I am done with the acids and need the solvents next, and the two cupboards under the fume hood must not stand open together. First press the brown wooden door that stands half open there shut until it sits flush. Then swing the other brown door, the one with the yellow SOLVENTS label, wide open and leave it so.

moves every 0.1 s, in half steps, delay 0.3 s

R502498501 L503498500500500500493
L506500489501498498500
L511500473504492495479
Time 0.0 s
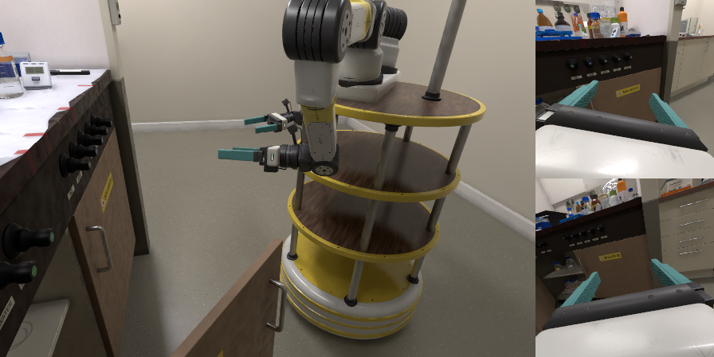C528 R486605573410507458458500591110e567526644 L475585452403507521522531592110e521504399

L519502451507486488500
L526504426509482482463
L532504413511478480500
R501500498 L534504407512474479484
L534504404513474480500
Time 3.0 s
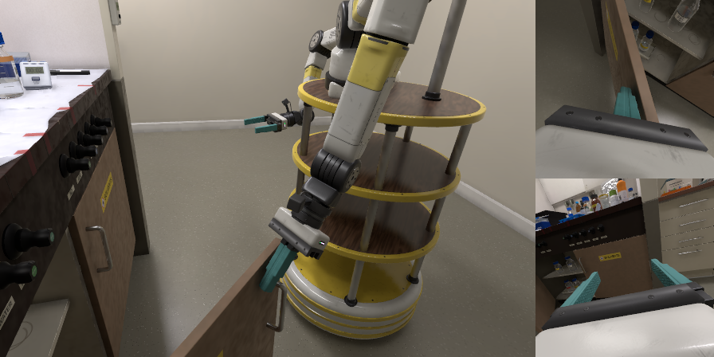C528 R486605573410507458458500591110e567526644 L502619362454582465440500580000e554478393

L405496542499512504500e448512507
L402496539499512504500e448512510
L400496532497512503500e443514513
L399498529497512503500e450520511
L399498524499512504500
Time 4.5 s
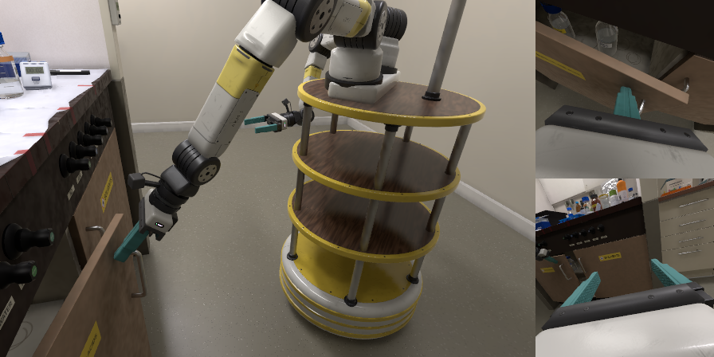C528 R486605573410507458458500591110e567526644 L422619380439576479467500594000e513493404

L463496491500504503500
L469498493499504502500
L474498494
L478496495499502502500
L483498496
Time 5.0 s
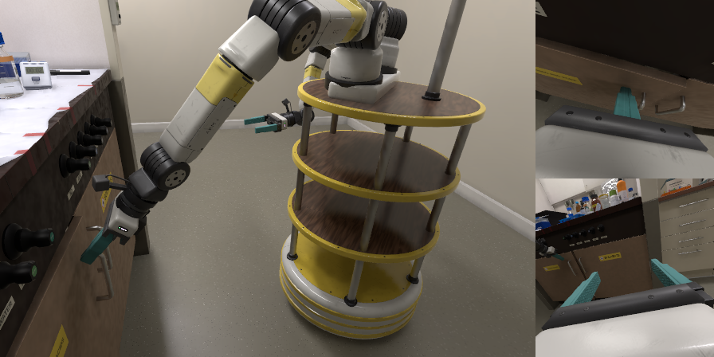C528 R486605573410507458458500591110e567526644 L408619377436575482472500596000e507501408

L488496496499502502500
hold
hold
hold
hold
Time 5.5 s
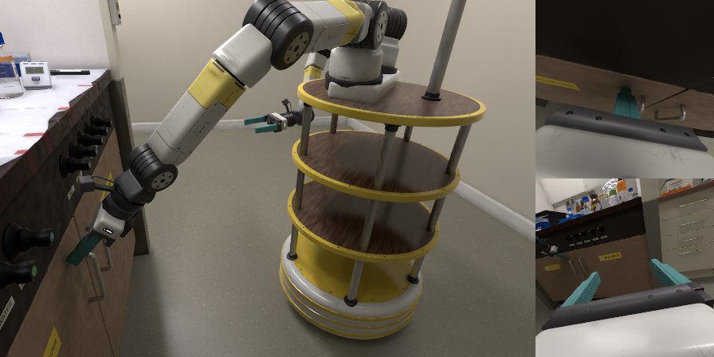C528 R486605573410507458458500591110e567526644 L402619376435574482474500597000e505506410

hold
hold
L503496503
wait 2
L504496501500500500510
L518494507501498498507
L536494516501496498522
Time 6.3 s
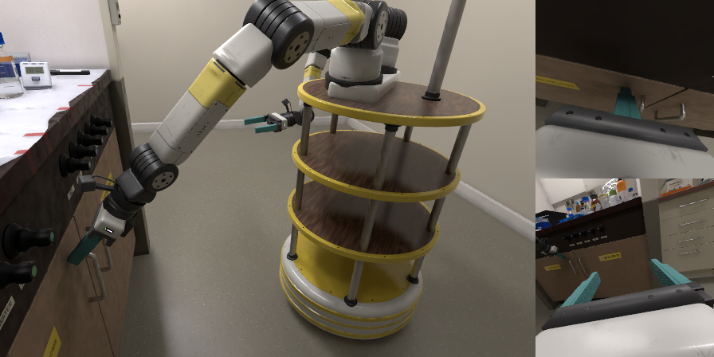C528 R486605573410507458458500591110e567526644 L402619376435574482474500597000e505505409

L550494537501492498500
L555498559503490497534e481438518
L544506579502488494500e464448532
L527514591502488494500e452466544
L510520596502488494500e439482556
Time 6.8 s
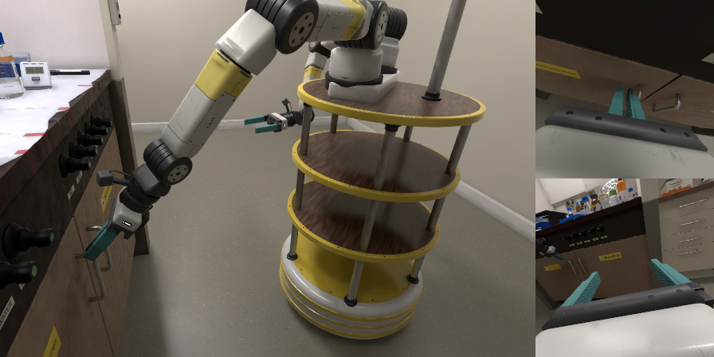C528 R486605573410507458458500591110e567526644 L411618382437575480470500595020e506499409

L496522594502488494500
L486528591502488494500
L476534584502488494500
L465542562501488496500
L457546535501490496500
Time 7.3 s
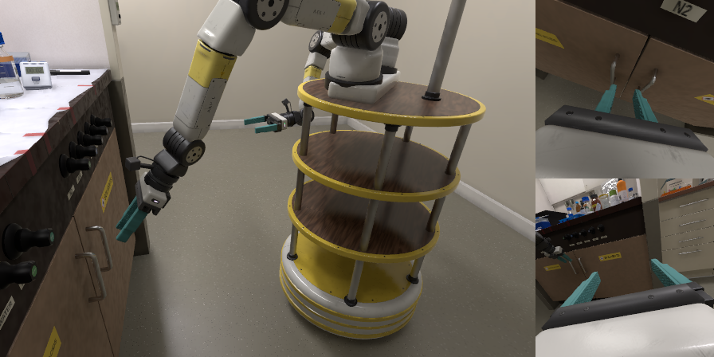C528 R486605573410507458458500591110e567526644 L414623407444579475459499591037e493490420

L457546509501492496500
L458540492501494496500
L466532485501496498500
L471526485
L477522484
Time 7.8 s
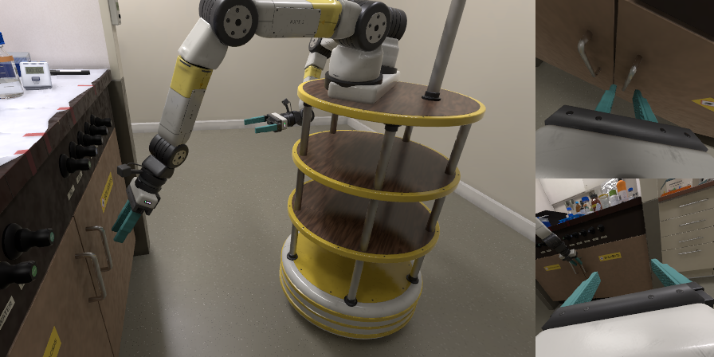C528 R486605573410507458458500591110e567526644 L404636417450582472451500587037e479500438

L480516489
L489508494
hold
hold
L503496500500500500463
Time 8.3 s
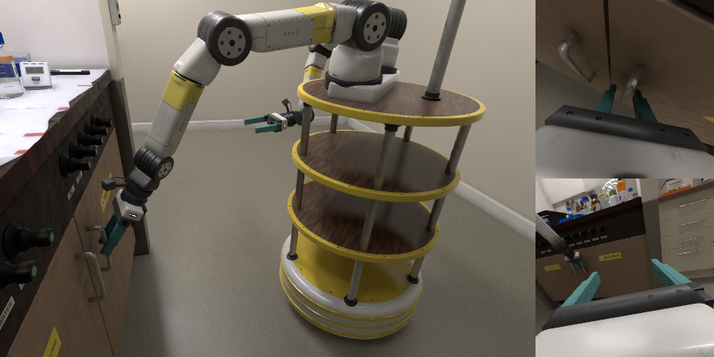C528 R486605573410507458458500591110e567525644 L396643414451582471450500587037e476512445

hold
hold
hold
hold
hold
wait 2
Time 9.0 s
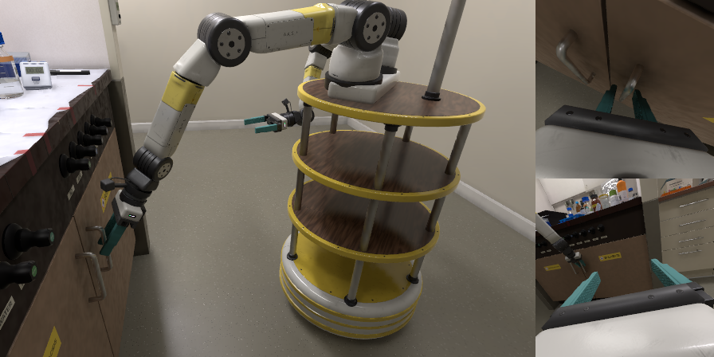C528 R486605573410507458458500591110e567526644 L396643414451582471450500587025e476512446

R503498503 L504498501
R505498517500502497500 L516498505
R508498535501506493500 L532498511500498500500
R514496560502510488500 L549498516500498500500
R517494581501512483500 L564498523500498500500e513476472
R524492594502514478500 L577500531500496500500e513474474
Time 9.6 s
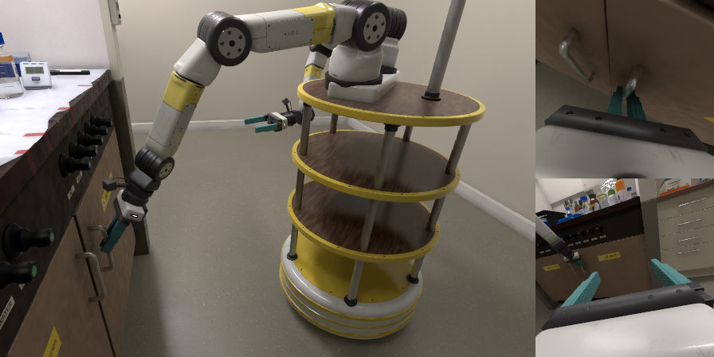C528 R486605576409509459459501591110e568525645 L398643414451582471449500586012e476512445

R529492598503516480500 L587500539501494498500e513476474
R536494598502516478500 L592500546501496498500e521486468
R540494597502516478500 L591500550501496498500e524496463
R544494595502516478500 L588500553501496498500e517500475
R548494593502516478500 L586500556501496498500e511506486
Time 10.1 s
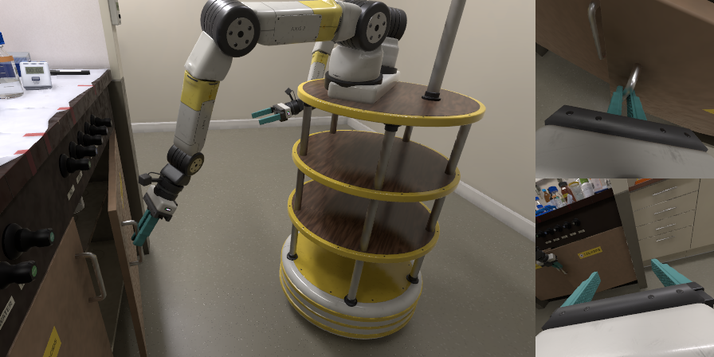C528 R492604599408526471472506596110e575509650 L418643423451581468446500584012e480505436

R554494589503516480500 L585502561501494498500e518518478
R558494588503516480500 L582502564501494498500e514526483
R562492583502516478500 L580502567500496500500e507530495
R567494582503516477500 L577502570500496500500e513544490
R571494578503516477500 L576502574501496498500e511550496
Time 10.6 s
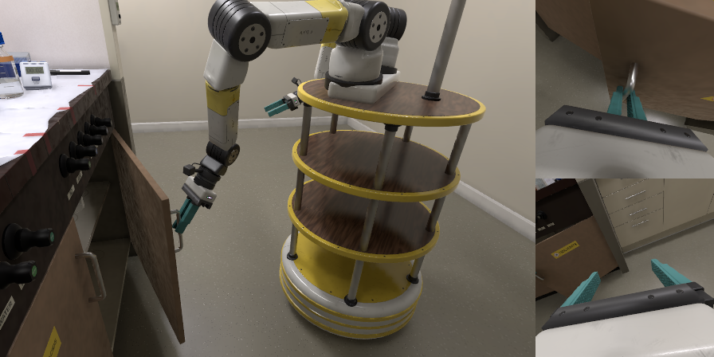C528 R506602624412545485488508599110e584489652 L442642438453582466441500581012e486506428

R574492575502516478500 L574502575501496498500e511558499
R577492570502516478500 L570502579501494498500e512568504
R581494568503516480500 L567504582501494498500e502568520
R585494563503516480500 L563504584501496498500e504576527
R586492559502516478500 L561504587501496498500e511586527
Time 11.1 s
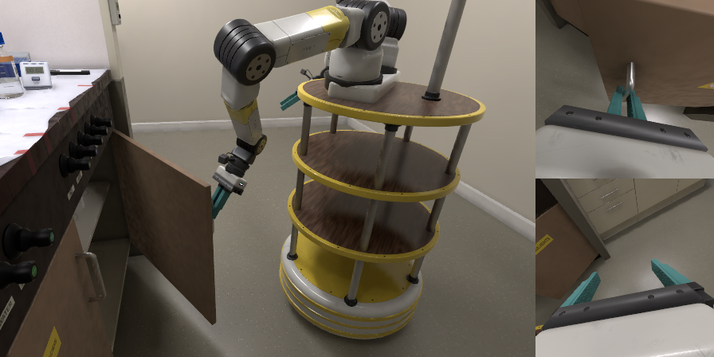C528 R525600646422563499505507600110e592472649 L462642458455581464437500578012e489517427

R588492553502514478500 L557504589501496498500e503582544
R585492548503514480500 L554504592501496498500
R571494536503512484500 L550504594501496498500e479562581
R551496523502508488500 L546504596501496498500e479558591
R528498513501504493500 L543504599501496498500
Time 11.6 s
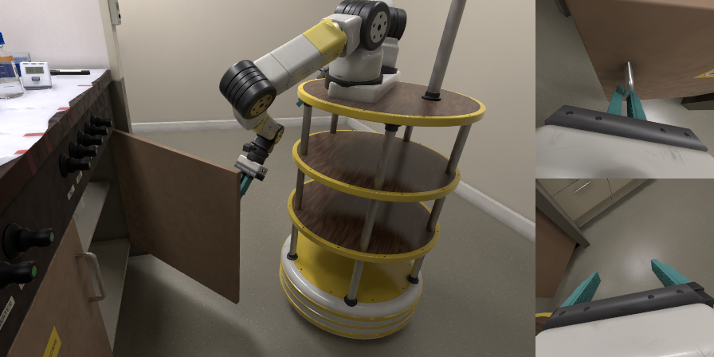C528 R549599662437577511520502598110e598460645 L478642482457581461433500574012e490538434

L541504599501496498500e485548601
R501498498 L535504600501496498500e468520623
L531504602501496498500e461498638
L527504604501496498500e468490641
L521504604501496498500e488502624
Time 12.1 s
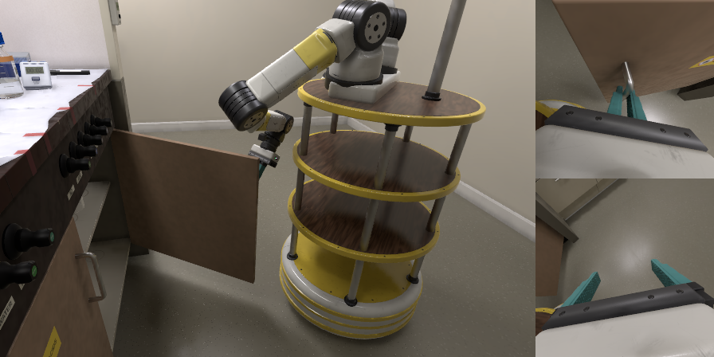C528 R558598667443581515525500597110e601456643 L489642508459581459429500571012e486554458

L518504605501496498500e508516604
L514504604501496498500e518520596
L508504604501496498500e516510598
L506504605501496498500e517498601
L500504605501496498500e514482607
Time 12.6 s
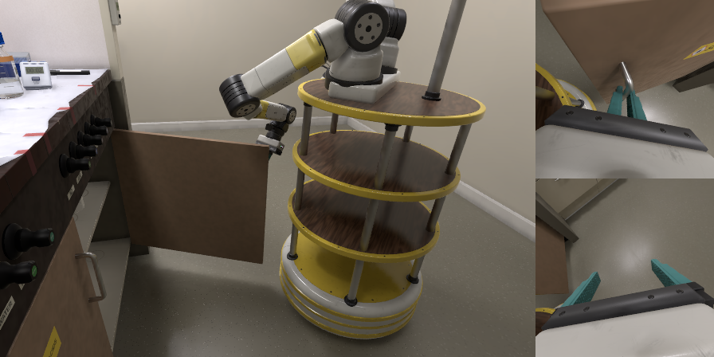C528 R558598667443581515525500597110e600456643 L495642536461581457425500567012e481555492

L497504603501496498500e515468609
L493504602501496498500e518456612
L491504598503496497500e522448610
L489504584503498497500e525448597
L490504567501498498500e527458578
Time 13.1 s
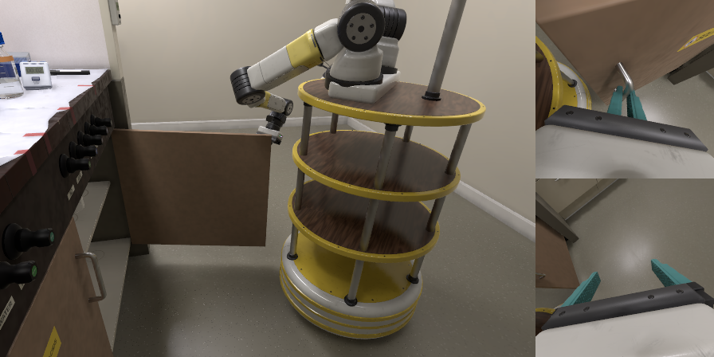C528 R558598667443581515525500597110e600456643 L496642565463581454422500562012e486552520

L492504545e523472554
L496504527501500498512e515484533
L498504512
L500504503
hold
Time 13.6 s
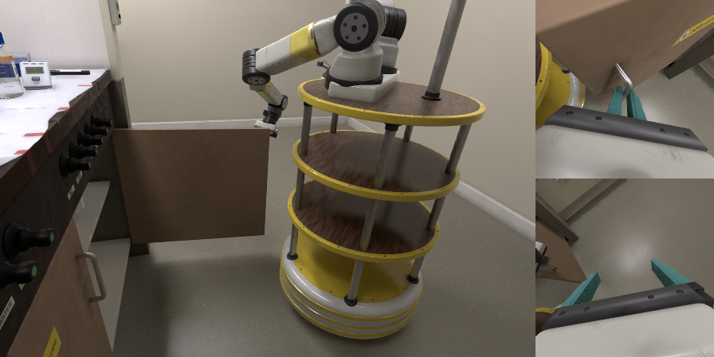C528 R558598667443581515525500597110e600456643 L493642583465581453420500560012e492540544

hold
hold
L502496501
L511486512e506484518
L522474523500502500512e512468533
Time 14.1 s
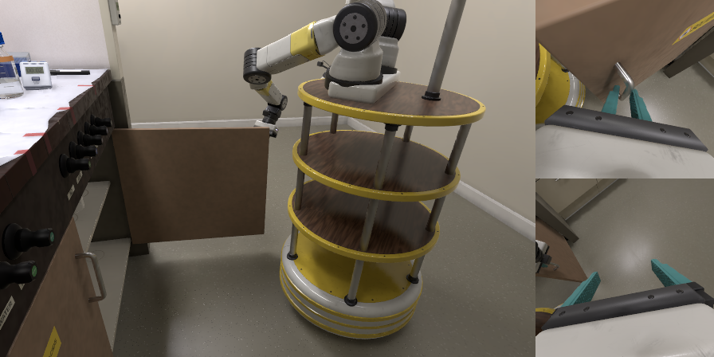C528 R558598667443581515525500597110e601456643 L493643584465582454420500560024e493540545

R501498498 L535458533500508500500e514464537
L544446538500514500520
L543442532500524500500
L540446524500532500518
L537450517500534500500
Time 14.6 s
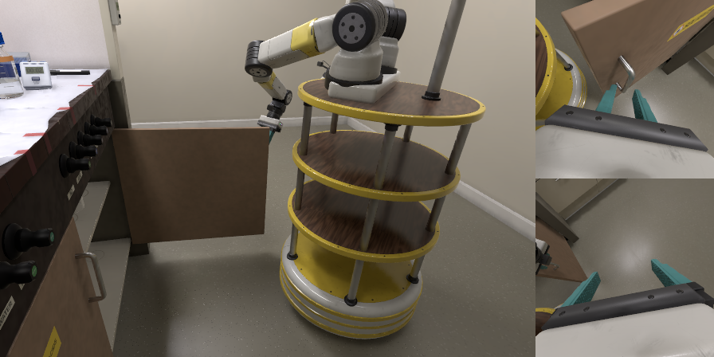C528 R558598667443581515525500597110e601456643 L498636590463582455423500563046e495534551

L536452516500534500521
L537448514500534500500
L541444513498530499516
L537448509498520499500
L528458507500512500500e504482508
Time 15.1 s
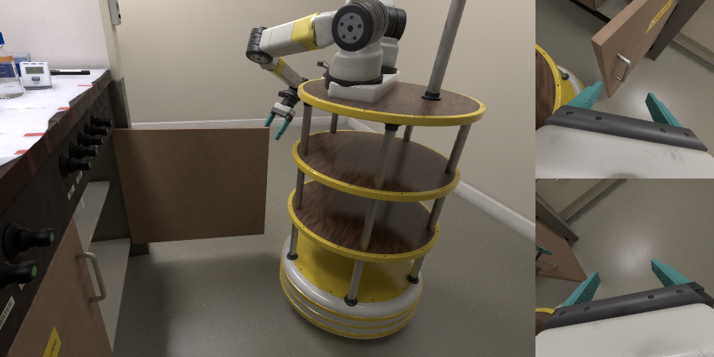C528 R558598667443581515525500597110e601456643 L509622597452582469445499584095e496523557

L516476503
hold
hold
hold
hold
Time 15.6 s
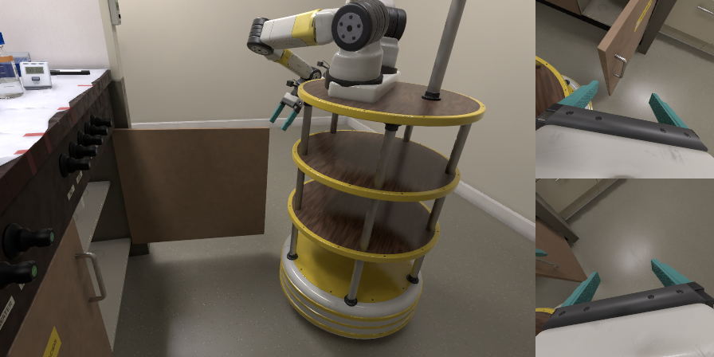C528 R558598667443581515525500597110e601456643 L516612599448582476458500591110e497516559

hold
R501496496 L500500497
hold
hold
hold
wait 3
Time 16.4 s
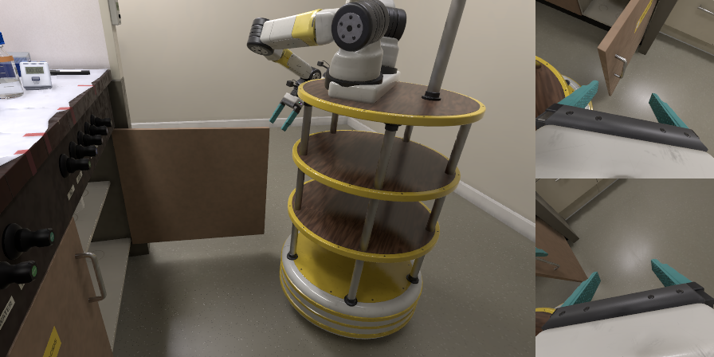C528 R558598667443581515525500597110e601456643 L516612599448582475457500590110e497516559

hold
hold
L500498497
hold
hold
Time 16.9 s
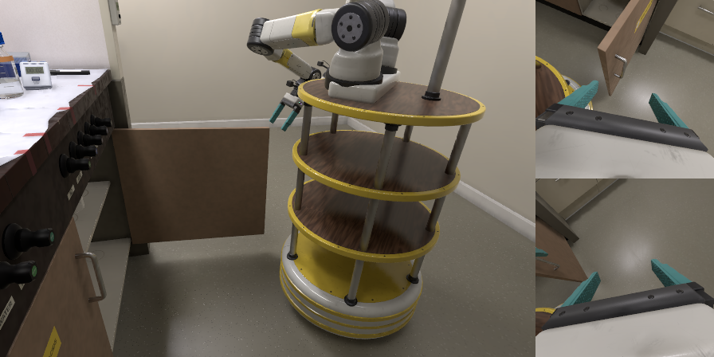C528 R558598667443581515525500597110e601456643 L516612599448582475457500590110e497516559

done
